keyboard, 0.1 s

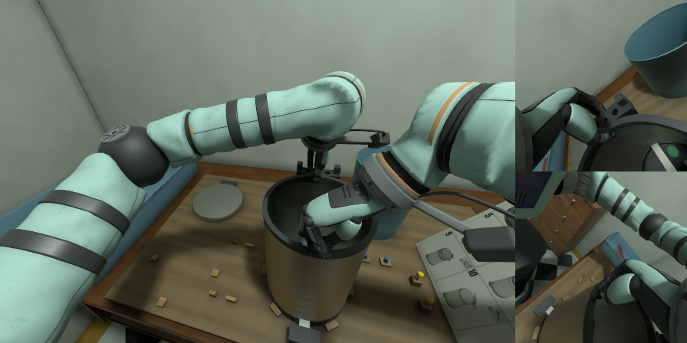R 78 253 168, 0 100 0, -98 0 22, 0, tips 11 49 98, 17 34 102, 3 43 106. L 116 262 366, 0 100 -1, -9 -1 -100, 26, tips 12 -20 104, 19 -58 105, 5 -61 106. Base. Camera 1332, -3 57 82, 100 5 0

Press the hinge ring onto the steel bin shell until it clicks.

R> d1 L> x15 thumb 0 -1 -1
